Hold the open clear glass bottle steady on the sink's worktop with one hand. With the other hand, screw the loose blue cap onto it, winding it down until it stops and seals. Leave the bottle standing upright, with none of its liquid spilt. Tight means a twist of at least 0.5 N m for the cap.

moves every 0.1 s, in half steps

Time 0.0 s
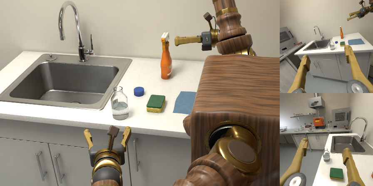C531 R529647591401507509511535593100e566574566 L471661474494507600600502506100e491627350

R504498498 L506500503
R506504500 L503506500
R506516500e481518496 L504516501e481508523
R506534500e481536496 L504534501e481524523
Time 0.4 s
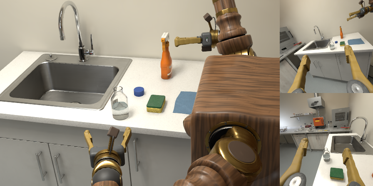C531 R529648591401507509511535593100e566574566 L471663474494507600600502506100e491628350

R506552500e483552498 L506552503e480542525
R506564500e483562506 L504564501e477552525
R506562500e485560505 L506562503e478550523
R506556500e483556501 L506556503e481548523
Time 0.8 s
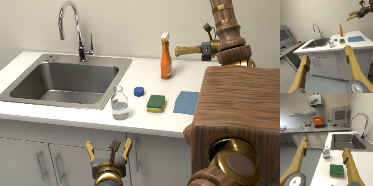C531 R529658591401507509511535593100e566584568 L471673474494507600600502506100e490637350

R506552500e483552495 L507550501e481544523
R506550500e481552494 L507550501e482544522
R506552500e483554495 L506552500e482546522
R506550500e481552494 L506550503e482546522
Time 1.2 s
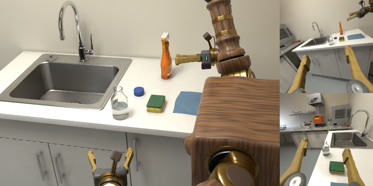C531 R529666591401507509511535593100e566593568 L471681474494507600600502506100e490646350

R504542498e481546485 L506542503e484540520
R504526498e480532481 Le485526519
Re480516484
R506500500
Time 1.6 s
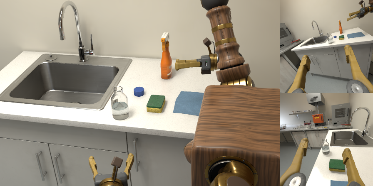C531 R529671591401507509511535593100e566599566 L471686474494507600600502506100e491652350

L504500501
hold
hold
hold
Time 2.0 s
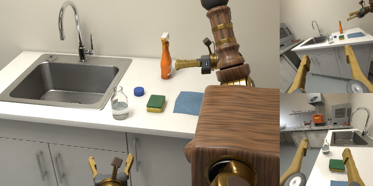C531 R529671591401507509511535593100e566599566 L471686474494507600600502506100e491652350

R493504499503498494474 L513506518
R474508498505498489500 L521510539
R448516497509494478500 L532520574497502500500e429498587
R426520497513492471500 L538528599496502499500
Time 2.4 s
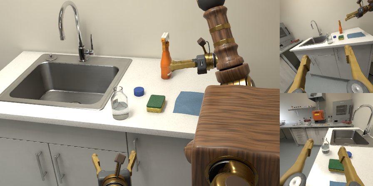C531 R523673591401514507511531594074e562598563 L473688481494508600600502506100e487653355

R412524497517490464500 L545534619
R407526497517490461500e384500410 L549538629494500500500
R405526496517490461500e381510405 L551538630494502500500
R405526496517492461500e385520403 L551538633494502500500
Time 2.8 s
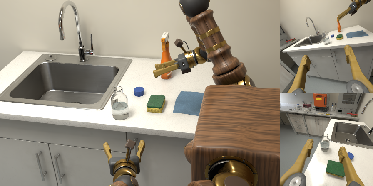C531 R509677590405532504511521597074e547596550 L479694499495511599600502505100e473647382

R404526497517492461500e394528403 L551536633494502497500
R407524497519492460500e401534407 L552536634494502497500
R407524497519490460500e408542411 L552536631
R411522499517490461500e417548422 L552534631496504499500
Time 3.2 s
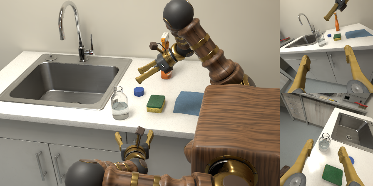C531 R490682590417555503509507599074e533599534 L488702525496514599600501503100e469647411

R426520497513492468500 L551534630496504499500
R448512497511494477500 L546532623
R473506499 L540526601497502497500
L531516573
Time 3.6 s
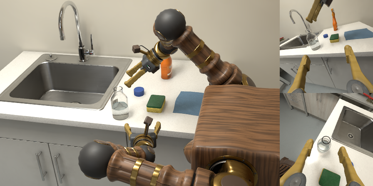C531 R481685590424565504506501600074e526604525 L495708544499517599600501501100e473652433

L520506540
hold
hold
L503496500500500500500
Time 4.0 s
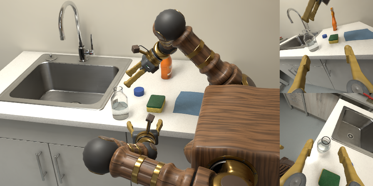C531 R480685590424565504506500600074e526604525 L496709548499517599600500501100e475653438

hold
hold
L506498500
hold
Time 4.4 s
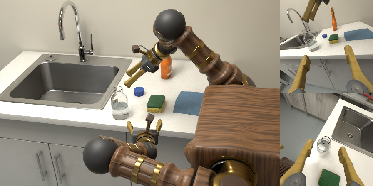C531 R481684590424565504506500600074e526604525 L496709548499517598600500501100e475652438

hold
hold
L506496500
R507498498 L508494500
hold
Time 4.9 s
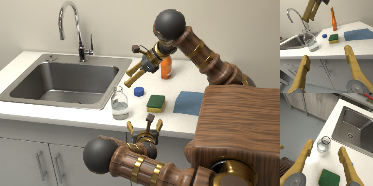C531 R481685590424565504506500600074e526604525 L496709548499517598600500501100e475652439

L508494500
R506498500
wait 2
R496506502
R484516502
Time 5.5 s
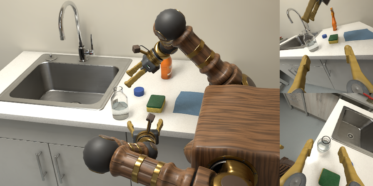C531 R481685590424565504506500600074e526604525 L496708548499517598600500501100e475652439

R466534501501500499500
R453548500e447552513
R450550500e445556512
R455544501
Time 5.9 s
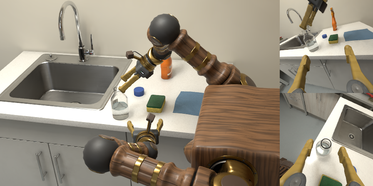C531 R474691590425566504506500600074e521609527 L496708548499517598600500501100e475652439

R465534503
R475526501
R486514500
hold
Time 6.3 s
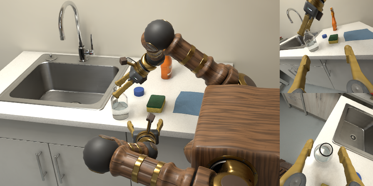C531 R468697591425566504506500600074e518613528 L496709548499517598600500501100e475652439

hold
R504498498500500500460
R504500498500500500460
R503500500500500500460
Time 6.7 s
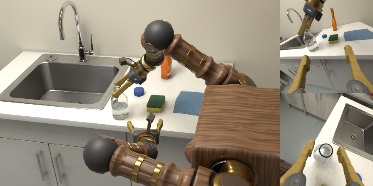C531 R468697591425566505506500600059e517613528 L496708548499517598600500501100e475652439

R503500500500500500460
R503498500500500500461
R504498498
hold
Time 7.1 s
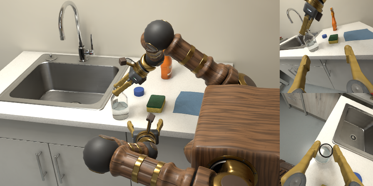C531 R468697591425566504506500600036e517613528 L496709548499517598600500501100e475652439

hold
R508484497500498500500
R521470492500494500500
R553466479500486500500e508488500
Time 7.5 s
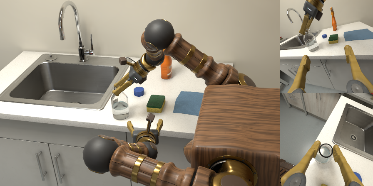C531 R468696590425566504505500600036e518612528 L496709548499517598600500501100e475652439

R581474466501482501500e513486504 Le491524486
R575486469501486501500 Le485536478
R545492482500492500500 Le482548472
R527494489500494500500 L506498503500502500500e482554472
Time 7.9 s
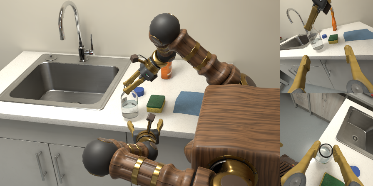C531 R479692586424565498497500600036e522607528 L496708548499517598600500501100e474654437

R552498480500490500500 L508504515500510500500e488556483
R589500463500484500500 L511512535500516500500e494564497
R609506457500482500500e505498515 L518518563500522500500e506580520
R596512459500482500500e504500528 L523520587503522500500
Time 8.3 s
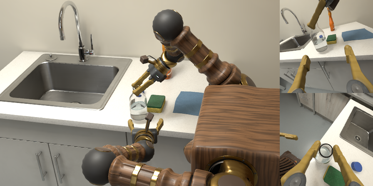C531 R490693581425565493490500599036e525605529 L497710553506518598600500494100e474661438

R563522474 L523516604
R534524488 L522512608e543596565
R516516498 L524504600500502500500e549586565
L522500584
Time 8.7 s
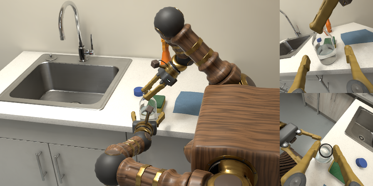C531 R497697578425566489485500599036e526605534 L500714571513517598599500487100e480673449

L519496564
R504498498 L516494548
L515494528
hold
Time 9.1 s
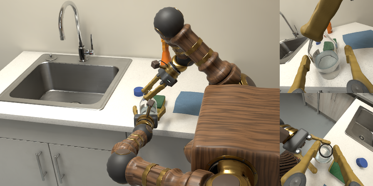C531 R497697578425566489485500599036e526605534 L501714581513517598599500487100e486679456

hold
L513488495501500501460
L515488495501500501460
L515488495501502501460
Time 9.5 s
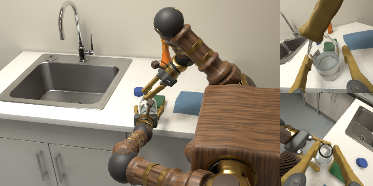C531 R497697578425566489485499599036e526605534 L501715581512517598599500488079e487678457

L514490497501502499460
L514490497501502499490
R504498498500498500500 L513490495500500500490
L514490494500500500490
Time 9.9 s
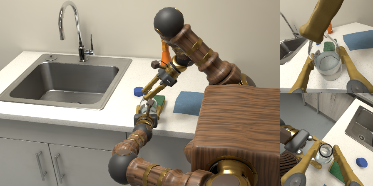C531 R497697578425566489485499599036e526605534 L501715581513517598599500487068e487679456

hold
hold
hold
hold
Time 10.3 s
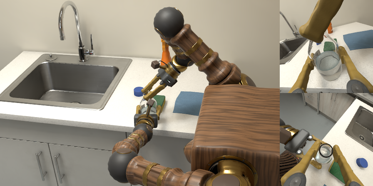C531 R497697578425566489485500599036e526605534 L501715581512517598599500488068e487678457

R506500500500500500535
hold
hold
R504498501
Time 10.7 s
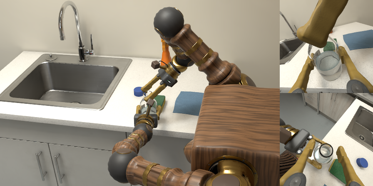C531 R497697578425566489485500599070e526605534 L501715581512517598599500487068e487678457

hold
hold
R506496500 L514490497
R507484501
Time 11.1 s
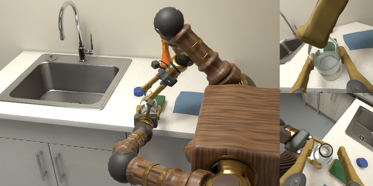C531 R497697578425566489485500599071e526605534 L501715581512517598599500487068e487678457

R510466504500500500504
R517438516500502500500
R525424537500506500500e518482481
R531438573501514501500e512494514
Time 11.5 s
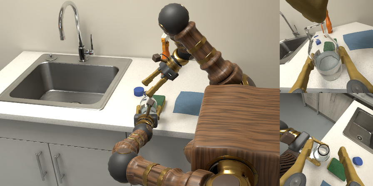C531 R499689580425566490486500599075e530601531 L501715581512517598599500487068e487678457

R533466605501520501500e502510551
R532488626501524501500e495522578
R532498632500526500500e494530585
R528506634501528501500e490536584
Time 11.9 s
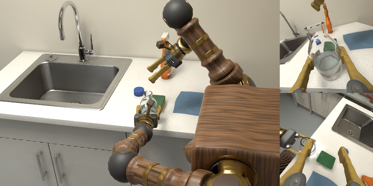C531 R504684599424565499498500600075e533601542 L501715581512517598599500488068e487678457

R524516632501532501500e487544581
R511534628501534501500e478554578
R497552620502536504500e471564572
R476574601502534504500e461574562
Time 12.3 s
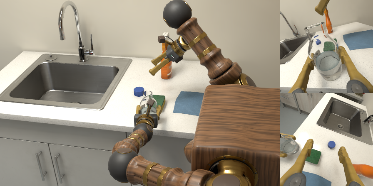C531 R506689620425565512516500599075e534607556 L501715581512517598599500488068e487678457

R463590580503534503500e452580548
R454600558501532501500e446582534
R450598541501528501500e443580523
R457580525501522501500
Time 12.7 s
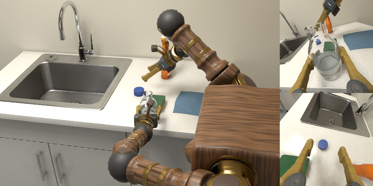C531 R500702632427564525532500595075e528618563 L501715581512517598599500488068e487678457

R471558514501516501500
R486532506
hold
hold
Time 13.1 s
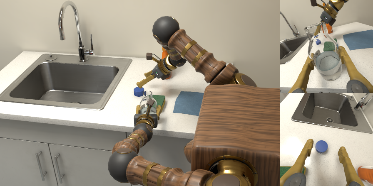C531 R494712634429563531540500592075e525623565 L501715581512517598599500488068e487678457

hold
hold
hold
hold
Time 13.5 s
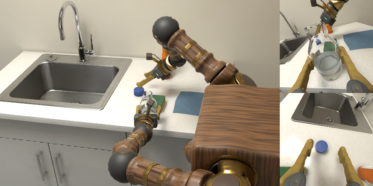C531 R494712634429563531540499592075e525623565 L501715581512517598599500488068e487678457

R491510495
R479522494
R467542494
R465556497e466562507
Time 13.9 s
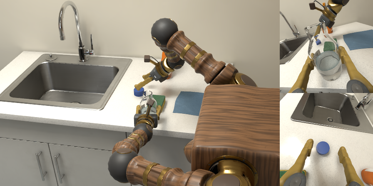C531 R491715634429563531540499592075e523626565 L501715581512517598599500488068e487678457

R472560501497500500500e468568511
R482550502e475558509
R493530502
R500512500
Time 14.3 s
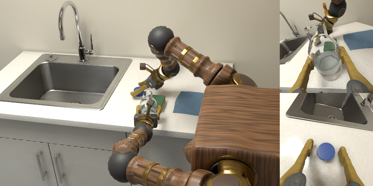C531 R487724634429563531540501592075e520633567 L501715581512517598599500488068e487678457

hold
R503498500500500500460
R503498500500500500460
R503498500500500500460
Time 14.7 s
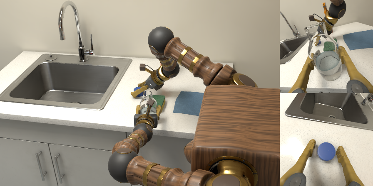C531 R487725634429563531540500592054e520633567 L501715581512517598599500488068e487678457

R503498500500500500460
R504500498500500500490
R504500498500500500490
R504500498500500500490
hold
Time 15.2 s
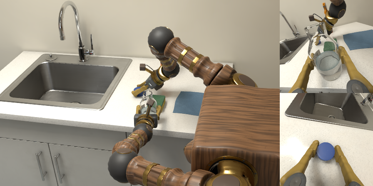C531 R487725634429563531540500592044e520633567 L501715581512517598599500487068e487678457

hold
hold
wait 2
R503484497500498500500
R504466493501496501500
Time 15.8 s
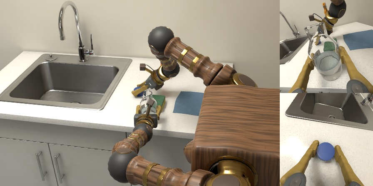C531 R487724634429563531540500592044e520633567 L501715581512517598599500488068e487678457

R509432481501488501500
R517408464501480501500e509448470
R529400440500474503500e514438461
R538406418500470503500e514438456
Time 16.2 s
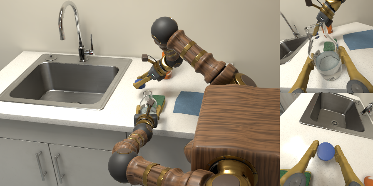C531 R490710628425562523530500595044e523623563 L501715581512517598599500487068e487678457

R548422399500468503500e516444454
R553434391500468503500e514448453
R557444384499468501500e513454451
R557448381497468503500e514456450
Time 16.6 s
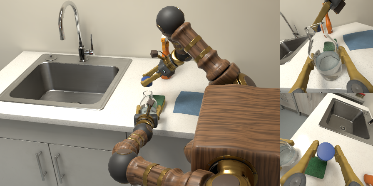C531 R498699610421561510513500599044e528611554 L501715581513517598599500487068e487679457

R559448382499468501500e515460449
R559448382500468503500e517462444
R557448384500470503500e517464441
R555452389500472503500e515468443
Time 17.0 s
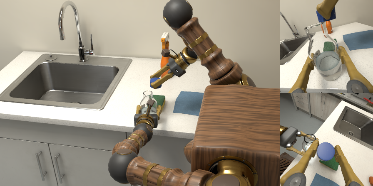C531 R507690590420560497496500600044e534602545 L501715581513517598599500487068e487679457

R545462411499476501500e508478453
R533472438499482501500
R522484465
R512492484500494500500
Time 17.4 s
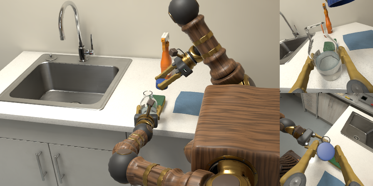C531 R511686580420559489487500599044e538598539 L501715581513517598599500487068e487679457

hold
hold
hold
hold
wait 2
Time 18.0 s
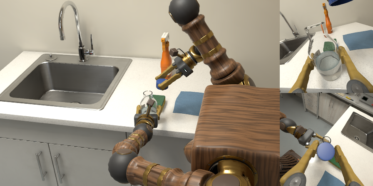C531 R512685579420559488486500599044e538597539 L501715581513517598599500487068e487679457

hold
R483506501497500509500
R463512498496500519500
R446518496497500524500
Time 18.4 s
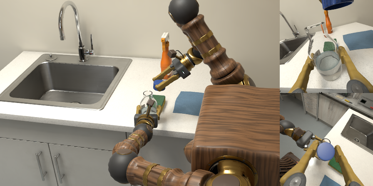C531 R507687579417554487486501599044e538598541 L501715581512517598599500487068e487679457

R445516495497502524500e470532532
R455514493498502517500
R466514493
R479510496500500503500
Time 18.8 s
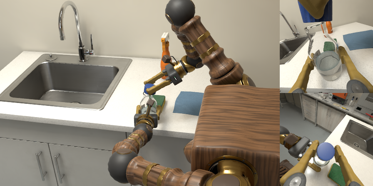C531 R499689578412546488486501599044e536601546 L501715581512517598599500487068e487679457

R487506499
R493504499
R496502499
R499506499503500494500
